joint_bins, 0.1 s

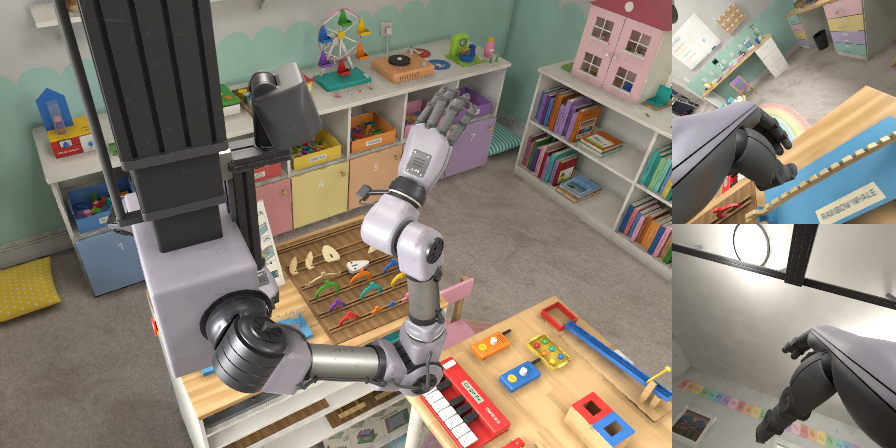R joints 57 6 132 -152 57 -170, 461 -76 909, 87 49 4, -2 -3 100, 96, tips 15 -12 123, 26 105 124, 5 106 125, -16 106 122, -40 102 103. L joints -42 48 132 70 -64 -69, 185 281 160, 0 -1 -100, -4 100 -1, 20, tips 15 -29 124, 22 -64 125, 5 -64 125, -11 -40 66, -27 -37 59. Torso joints 633. Base. Camera -77 -780 1388, 33 70 -64, 91 -41 2

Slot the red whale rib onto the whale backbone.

128 127 129 127 129 129 255 128 128 128 128 128 128 128 128 128 128 128 128 128 128 128 126 130 128 129 131 128 53 128 128 128 128 128 128 128 128 128 128 128 128 128 128 128 128 145 115 134
